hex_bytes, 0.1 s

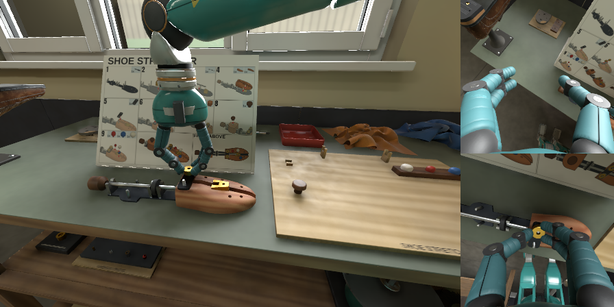R -85 187 303, 0 100 -2, 98 0 20, 10, tips 0 -15 145, 12 13 146, -12 13 146. L -395 -7 264, -23 78 58, 93 0 37, 69, tips 0 44 145, 12 -43 147, -12 -43 147. Base. Head -7 28. Camera 253, 0 46 89, 100 0 0

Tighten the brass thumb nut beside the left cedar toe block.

80F7FD8007F77FCA86FFF800800800800800800800800800800800800800800800728800800800800800800800800800800800800800800
